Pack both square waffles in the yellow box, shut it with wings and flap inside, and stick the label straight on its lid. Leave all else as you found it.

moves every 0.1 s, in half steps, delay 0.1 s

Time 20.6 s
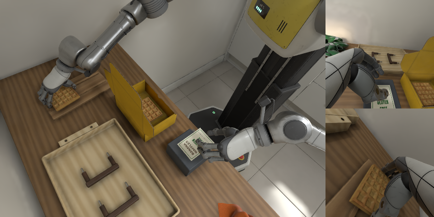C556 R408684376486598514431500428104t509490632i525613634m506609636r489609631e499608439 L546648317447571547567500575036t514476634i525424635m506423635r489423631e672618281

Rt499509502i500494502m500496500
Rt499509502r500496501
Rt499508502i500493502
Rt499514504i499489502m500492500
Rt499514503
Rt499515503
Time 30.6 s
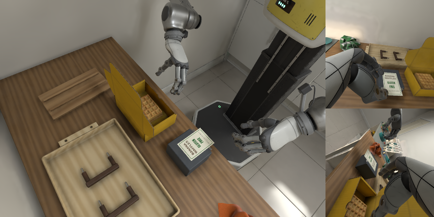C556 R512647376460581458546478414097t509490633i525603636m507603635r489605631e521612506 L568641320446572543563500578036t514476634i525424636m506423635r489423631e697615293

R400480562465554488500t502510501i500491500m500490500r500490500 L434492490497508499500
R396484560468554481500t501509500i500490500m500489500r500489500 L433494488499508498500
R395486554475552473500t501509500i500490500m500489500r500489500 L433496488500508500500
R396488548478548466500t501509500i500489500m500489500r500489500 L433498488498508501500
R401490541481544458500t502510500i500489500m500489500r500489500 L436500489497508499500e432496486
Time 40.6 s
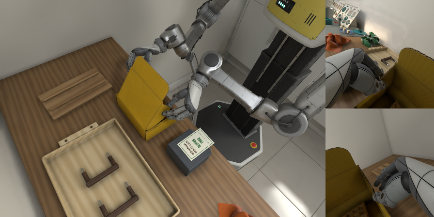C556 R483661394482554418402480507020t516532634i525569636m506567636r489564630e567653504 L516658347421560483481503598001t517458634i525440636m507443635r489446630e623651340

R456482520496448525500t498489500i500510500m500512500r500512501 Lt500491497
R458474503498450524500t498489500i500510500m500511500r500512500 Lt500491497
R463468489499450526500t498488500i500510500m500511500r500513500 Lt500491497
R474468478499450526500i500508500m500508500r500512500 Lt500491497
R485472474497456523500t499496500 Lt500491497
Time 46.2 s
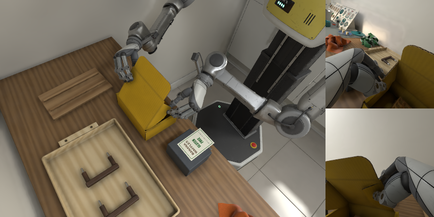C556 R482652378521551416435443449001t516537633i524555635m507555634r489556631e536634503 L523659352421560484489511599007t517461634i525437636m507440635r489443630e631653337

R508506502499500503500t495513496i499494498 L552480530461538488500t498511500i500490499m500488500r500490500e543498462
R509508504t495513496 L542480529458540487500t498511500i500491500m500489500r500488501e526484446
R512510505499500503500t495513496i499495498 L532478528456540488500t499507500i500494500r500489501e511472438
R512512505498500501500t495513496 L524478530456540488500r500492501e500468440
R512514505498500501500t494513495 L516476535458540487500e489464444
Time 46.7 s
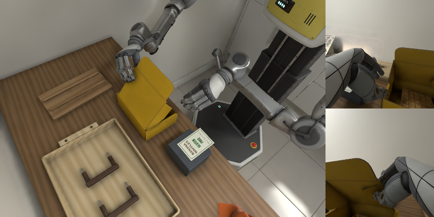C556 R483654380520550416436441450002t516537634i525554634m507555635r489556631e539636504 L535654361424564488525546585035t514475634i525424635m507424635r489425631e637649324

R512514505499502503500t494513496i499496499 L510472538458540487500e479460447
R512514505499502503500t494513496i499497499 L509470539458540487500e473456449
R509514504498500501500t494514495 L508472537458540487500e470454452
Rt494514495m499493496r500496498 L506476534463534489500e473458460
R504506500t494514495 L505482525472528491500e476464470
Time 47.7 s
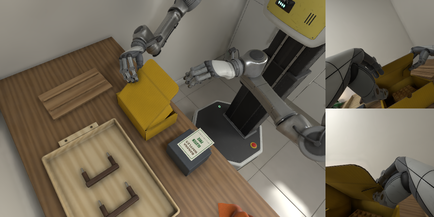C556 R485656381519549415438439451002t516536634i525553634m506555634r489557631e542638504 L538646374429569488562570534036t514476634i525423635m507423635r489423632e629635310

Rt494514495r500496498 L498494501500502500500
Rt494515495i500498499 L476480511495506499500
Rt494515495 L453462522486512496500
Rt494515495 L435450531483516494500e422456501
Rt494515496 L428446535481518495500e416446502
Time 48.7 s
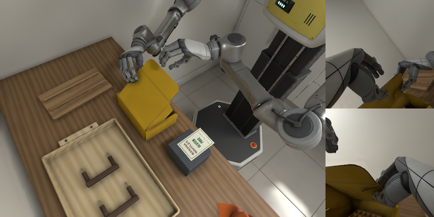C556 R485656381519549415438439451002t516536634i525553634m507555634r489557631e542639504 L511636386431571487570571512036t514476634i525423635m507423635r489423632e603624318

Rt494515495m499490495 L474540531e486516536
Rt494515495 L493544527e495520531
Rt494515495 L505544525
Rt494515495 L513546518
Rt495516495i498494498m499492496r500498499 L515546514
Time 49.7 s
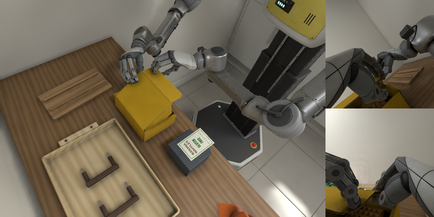C556 R485657381519549415438439451003t515531635i523548632m507553634r489558631e542639504 L508660395427568488567574511037t514476634i525424636m506422635r489423631e605633328

Rt495520494m499494497 L476540479499500505500i500499500m500503500
Rt495520494 L485526486501500502500m500501500
Rt495519494i500499500 L495510491m500499500
Rt495518494i499497499 Li500499500
Rt495518494 Lr500499501
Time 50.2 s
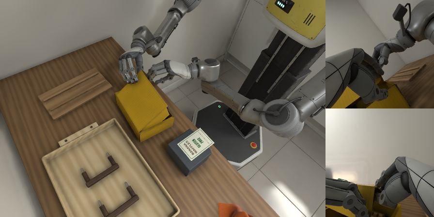C556 R485657381519549415438439451002t516534634i524551633m506554634r489557630e542639504 L504666392424564487563577510036t514476634i525424636m506424635r489424631e605634329

Rt495518494i499496498r500499500 Lr500498501
R503500501500500500500t495517494 L501502495500502500500
R506506503499500503500t495517494 L505506488500510500500
R512512505499500503500t494517494 L505512481502516499500
R516520507498500504500t494517494i499495498m500493496r500498499 L506520483502514499500
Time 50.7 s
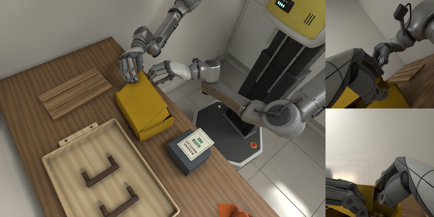C556 R486657381518548414438438452002t516534634i524551633m506554634r489557631e544640503 L504667391424564490564577507036t514476634i525423636m506423635r489424631e606633326

R517524509498500504500t494517495 L508526491502508499500r499497500e503494489
R514528508498500504500t494517495 L509530495
R514530508498500504500t494517495i499496498e523522487 L506528499r499496500
R510526506t495517494e519518489 L510522501500500500500r499495501
R508522502500500500500t495518494 L515506503
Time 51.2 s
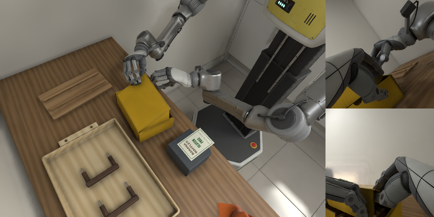C556 R488663383515546413442433454003t516533635i524550633m507556634r489560632e550645502 L506674391424564495564576504036t514476634i525423636m506423635r489425630e607634326

R505516501t495518494i500498499r500495498 L522476499501498490500r499494502
Rt495518494 L524446489502494480500e504482467
Rt495518494 L518430471503492477500r500499500e500466456
Rt495518494 L511430452501492478500r500502499e501458449
Rt495518494 L500450431501496486500r501503499e508458442
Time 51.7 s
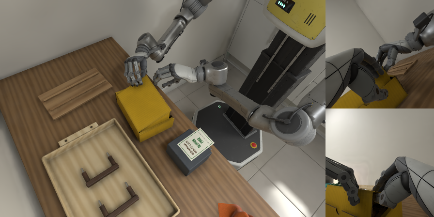C556 R489664383515545412443432455004t516533635i524549633m507556634r489561632e551646501 L511664387433574493574567508036t514476634i525423636m506423635r488420632e609628317

Rt495518494 L492474422e516464444
Rt495518494i499499500 L492498438e517480465
Rt495518494r500495498 L496514465e513494486
Rt495519494 L499514487
Rt495518494
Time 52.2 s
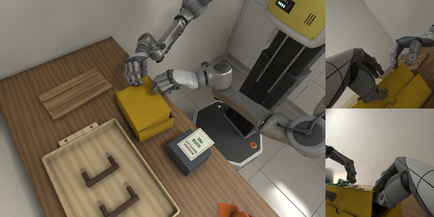C556 R489664383515546412442432455004t516533635i523550633m507556634r489561631e551646501 L510662373437577492576564509036t514476634i525423636m506423635r489422631e612624309

Rt495518494
Rt495518494
Rt496514496m499493497r500496499
Rt498505499i500499500m499498499r500499500
R501508502t500499500i500501500m500501500r500501500
hold
R499504503503500498500t500499500i500501500m500501500r500501500
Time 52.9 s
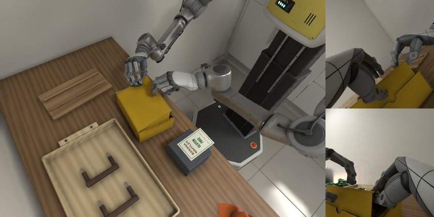C556 R489664383515546412442432455008t515530635i523551634m508558635r489563632e551646501 L509662373436577492576564509036t514476634i525423636m506423635r489422631e612624309

Ri500501500
R500502504t500499499i500503499m500502499r500502499
R495500515t500497499i501512501m500509500r500506499
R486498524t499495498i501519501m500513499r499509499
R476492539i501518502m499513500r499508499
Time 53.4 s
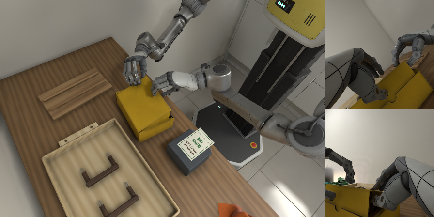C556 R487665386516547413441433454023t514526634i524562634m508567635r489570631e550645503 L509662373436577492576564509036t514476634i525423636m506423635r489422631e612624309

R467488551t500499500i500509501m499506501r499503500 L503498498
R453476562501500502500t500502501i500502501m499501501 L503498498500502500500
R445466564503498505500t501504501 L504500500
R453468546509494516500t501504500r500499500 L508512502
R467478523515490526500t501504500 L512526505
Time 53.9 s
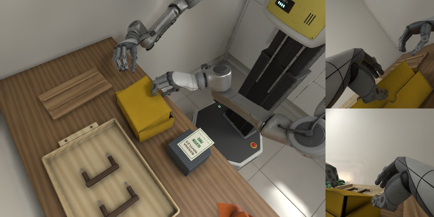C556 R474659401515550415446432451029t515527634i524571636m506572635r488573631e543635511 L510663373437577493576564508036t514476634i525423636m506423635r489422631e613624309

R482486501518488531500 L514532504
R491492492518488531500 L514534504e505514509
R496496489518488531500 L511534503i500502500
R494496490519488533500 L506534503m500501500
R494496490519488533500 L506534503i500503500
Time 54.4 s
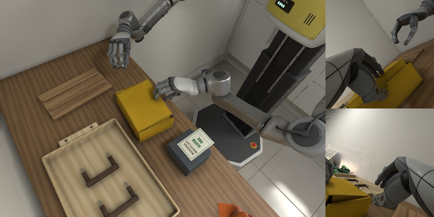C556 R470658400506567426473429434026t515529634i524571636m506572635r488573631e534627510 L512672374436577493576564509037t514476634i525422636m506422635r489422631e615629311

R494494490519488533500 L505532501i500502499
R497496490519488528500 L504520500i500502499
R496496493516490523500 Lm500502500
R500498496508494514500 L502504499500500500500i500501500
R501496497 L502502499m500504500
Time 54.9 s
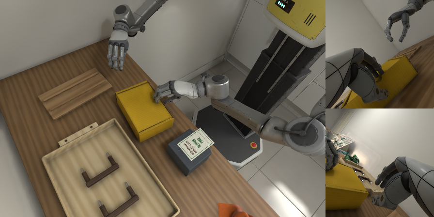C556 R468658399496577436495436424026t515530634i524571636m506572635r488573631e528621509 L512676374436576493576565508037t514476634i525424635m506421636r489422631e616631313

hold
Lm501505499
Rt500501500i500498500m500499500r500499500 L502498499t500497500i500499500m500502499r500501500e494492497
Rt501505500i500494500m500495500r500496500 L503470498t500496499i500501500r500505500e490480487
Rr500496500 L509438495t501492498i500504499m500503499r500506500e494474478
Rt501505500i500494500m500495500r500496500 L530426480498492501500t501492498i499505499r500502500e511480471
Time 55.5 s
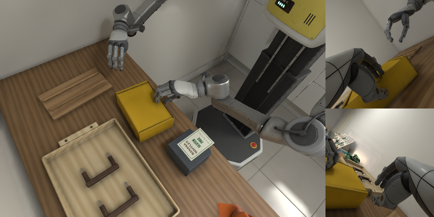C556 R468658399496577436495436424020t515532634i524568636m506570635r488570631e528621509 L513672374436576493576564508033t515473634i525424635m506423635r489425631e615628310

Rt501504500i500494500m500495500r500496500 L558438464499482503500t500493499m500502500e531494470
Rt501504500i500494500m500495500r500496500 L579458450499476505500t499504502i500499501e550506474
Rt501504500i500494500m500495500r500496500 L589476442499472505500t499503501i500499501m500500501e561516478
Rt501504500i500494499m500495500r500496500 L592484440497470506500t499505501i501499501m500501501e566520483
Rt501504500i500495499m500495500r500496500 L591486441497470506500e565518485
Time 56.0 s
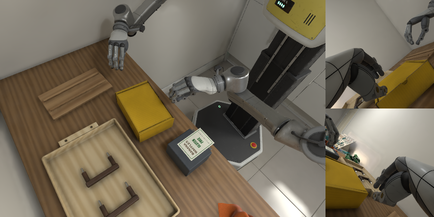C556 R468658399496577436495436424006t517539634i525559636m506562635r488564631e528621509 L530660362436575481571567522028t515470634i524427635m506425635r489426631e629629303

Rt501504500m500495500r500495500 L591490441496470505500e566516487
Rt501504500m500495500r500495500 L591494441496470505500t500501500e568516491
Rt501504500r500495500 L591506441497470506500e569516492
Rt500501500m500499500r500496500 L587518443499472505500e567514496
Rt500505498i500497499m500499499 L575524450498476504500e560512500
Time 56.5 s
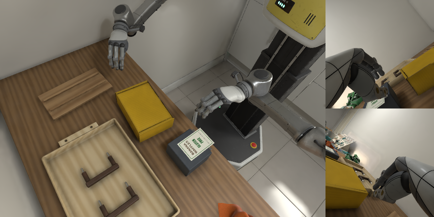C556 R468658399496577436495436424000t517543635i525556635m506555635r488557631e528621509 L554659346440571463560571537029t515472634i525427636m506426636r489426631e648633300

Rt501510496i499493498m500497498 L559524462498480504500e546510504
Rt501514495i498491497m500496498 L535516477498488501500
Rt500505499i499496499m500499500
Rt500502499i499498499
L502500499498498501500
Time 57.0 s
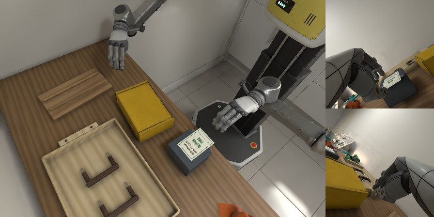C556 R468658398496577436495436424000t518545634i525555636m507554635r488555631e528621509 L564663339443570456555572543029t515472634i525427636m506426636r489426631e655634300

hold
hold
hold
hold
L487514489
L472526479
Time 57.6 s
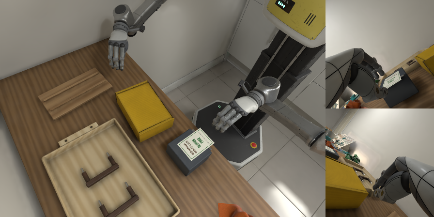C556 R468658399496577436495436424000t518544634i525555635m506554635r488555631e528621509 L563664338444569455554572543029t515472634i525427636m506426636r489426631e654634301

L467528475
L470524476e482494497
L474516478e483492494
L478508482e485492495
L490502490
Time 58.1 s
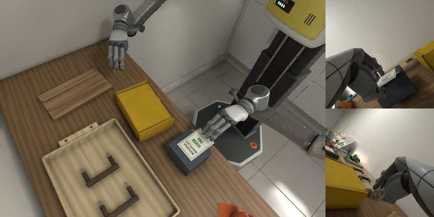C556 R468658398496577436495436424000t518544634i525555635m506554635r488555631e528621509 L555670332444569455554572543029t515472634i525427636m506426636r489426631e651633300

hold
L503498498
hold
Lt500499500i500502500m500503500r500501500
Lt501496501i500506500m500506500r500505500
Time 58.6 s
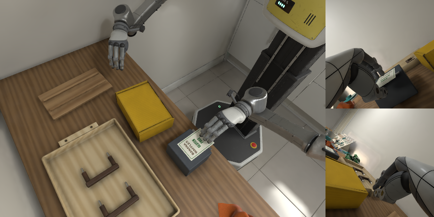C556 R468658399496577436495436424000t518544634i525555635m506554635r488555631e528621509 L554671331444569455554572543029t515472634i525427636m506426636r489426631e650633300

hold
Lt501495500i500506500m500506500r500505500
Lt501494500i500506500m500506500r500505500
Lt501494500i500506500m500506500r500505500
Lt501495500i500506500m500506500r500505500
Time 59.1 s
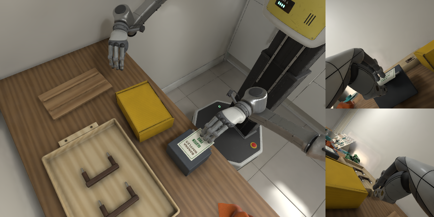C556 R468658398496577436495436424000t518544634i525555635m506554635r488555631e528621509 L554671331444569455554572543014t516465635i525436636m506435636r489433631e650633300

Lt501495500i500506500m500506500r500505500
Lt501495500i500506500m500506500r500505500
Lt501495500i500506500m500506500r500505500
Lt501493499i499502499m500502499r500505500
Lt501494498i499504498m500504498r500506500
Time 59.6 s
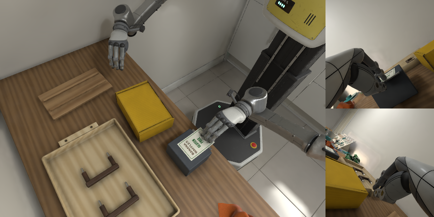C556 R468658399496577436495436424000t518544634i525555635m506554635r488555631e528621509 L554670331443569455554572543004t516462636i526442637m507441637r489441631e650633300

Lt501490496i498506497m500505497r500507500
Li499505498
L503498501t501489496i499503498m500503498
L507480505t501488497
L511460507t501488497
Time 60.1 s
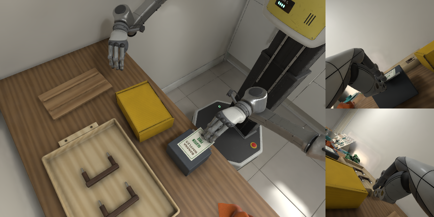C556 R468658398496577436495436424000t518544634i525555635m506554635r488555631e528621509 L554670331443569455554572543001t517461635i525445636m507443635r489447632e650633299

L516444512t501490497i500502498r500503499e498488489
L519438512t500490497i500502499m499502500e496486489
L519434512t500489496i500502498m499503499e494486490
L518428515t500488496i499503498m499504498r500501499e491488492
L509422523500500500500t500487495i499503498e488506507
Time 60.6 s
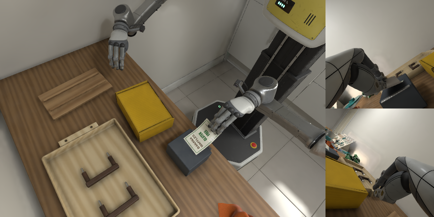C556 R468658399496577436495436424000t518544634i525555635m506554635r488555631e528621509 L558654334444569455554572543000t517458634i524447635m506443635r489450631e650629297

L492424530t500486495i499504498m500504498e481522523
R503498501 L455450538498502501500t500486495i499504498e449522532
L420480541499504503500t500486495e420512534
L401498541499506503500t500486495e412506535
L397504538498506501500t500486495e417504536
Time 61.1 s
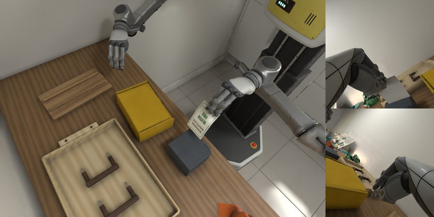C556 R468658399496577436495436424000t518544634i525555635m506554635r488555631e528621509 L546642344443569456555572542000t517458634i524447635m506444635r489450630e635634305

L400504539499506503500t499486495e420498537
L403504540499508503500t499486495e422494538
L400504539499508503500t499486495e426492540
L399504537499506503500t499486495i500503498e425488543
L399504537501506502500t499486495i500503498e426484545
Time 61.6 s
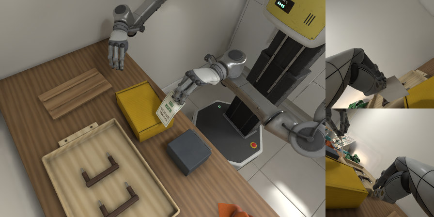C556 R468658399496577436495436424000t518544634i525555635m506554635r488555631e528621509 L518643354440568458556573538000t517458634i524447635m506444635r489450630e614632316

L402504538501508502500t499486495i500503498e432482546
L413502534501508502500t498486495i499503498e442482543
L433502527499506503500t498486495i499503498e452484537
L462500515t498486495i499503498
Lt498486495i499503498
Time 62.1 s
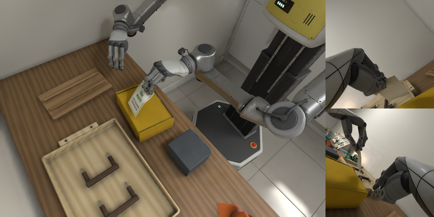C556 R468659399496577436495436424000t518544634i525555635m506554635r488555631e528621509 L495644363437567461557574535000t517458634i524447635m506444635r489450630e601629327

L501498497t498486495
Lt498486495m500503499
R504498495 L504500500501500502500t497486495i500503498
R514502471 L505508501506496503500t497487495i500503498
R525504447 L508518502510492506500t497487495i500503498
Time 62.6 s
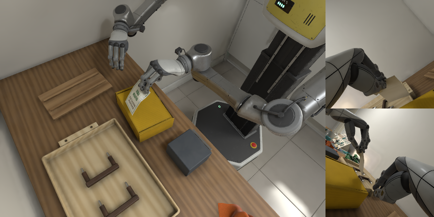C556 R468659398496577436495436424000t518544634i525555635m506554635r488555631e528621508 L495645364436567461557574535000t517458634i524447635m507443635r489450630e601630327

R532506428 L511526503511490507500t497487495i499502498
R534506423 L515532505511490507500t497486495i499502498
R536506422 L518536508507494505500t497486495
R534506423 L519540510t497487495i500502498
R533508425 L519540510499498503500t497487495i500502498e510512513
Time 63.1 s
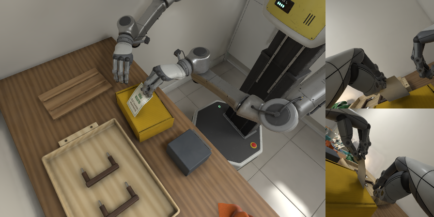C556 R476661378496577436495436424000t518544634i525555635m506554635r488555631e526626497 L497653365436567463550574546000t517458634i524447635m507444635r489450630e604636333

R533510430 L522540510498498504500t496487495i500502498e509512511
R532514440 L520538511496500505500t496487495e509512511
R529520451 L517534509497502506500t496487495
R525524463 L513530506497500506500t496487495
R522528474 L512524505498500504500t496487495
